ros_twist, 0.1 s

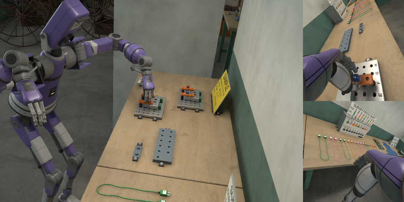R 375 -406 318, 0 0 -100, 92 -38 0, 96, tips 15 -12 123, 21 106 124, 4 106 125, -13 107 122. L 466 340 89, 0 1 -100, -71 70 1, 25, tips 15 -27 124, 24 -67 125, 6 -67 125, -10 -40 66. Base. Camera 1193 -1091 954, -38 79 -48, 88 47 7

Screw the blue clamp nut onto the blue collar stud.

right_twist: {linear: {x: 0.000, y: 0.000, z: 0.000}, angular: {x: 0.00, y: 0.00, z: 0.00}}
right_gripper: {position: 0.096}
right_thumb: {thumb_x: 0.000, thumb_y: 0.000, thumb_z: 0.000}
right_index: {index_x: 0.000, index_y: 0.000, index_z: 0.000}
right_middle: {middle_x: 0.000, middle_y: 0.000, middle_z: 0.000}
right_ring: {ring_x: 0.000, ring_y: 0.000, ring_z: 0.000}
left_twist: {linear: {x: 0.000, y: 0.000, z: 0.000}, angular: {x: -0.07, y: 0.02, z: 1.50}}
left_gripper: {position: 0.025}
left_thumb: {thumb_x: 0.000, thumb_y: 0.000, thumb_z: 0.000}
left_index: {index_x: 0.000, index_y: 0.000, index_z: 0.000}
left_middle: {middle_x: 0.000, middle_y: 0.000, middle_z: 0.000}
left_ring: {ring_x: 0.000, ring_y: 0.000, ring_z: 0.000}
cmd_vel: {linear: {x: 0.000, y: 0.000}, angular: {z: 0.00}}
